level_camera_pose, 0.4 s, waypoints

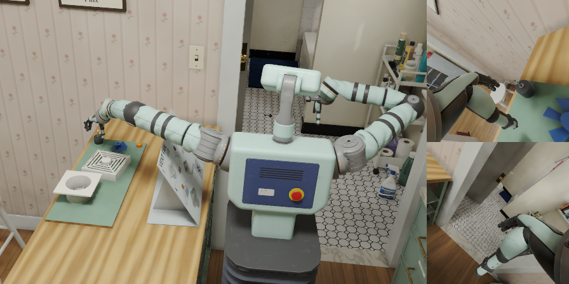R 468 932 1747, 0 100 0, 7 0 100, 81, tips 13 -10 103, 18 89 104, 3 90 105. L -463 1110 1844, -10 99 7, 83 13 -55, 72, tips 13 3 105, 20 -82 106, 5 -81 105. Base. Camera 1207, 3 52 85, 100 -5 0
R617733687500600500507500600081t500500500i500500500m500500500 L384777711490599507583513445072t500500500i500500500m500500500 B500500500

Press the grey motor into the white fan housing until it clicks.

R617734690500600499507501600081 L385779714490599506583512445072 B559500500
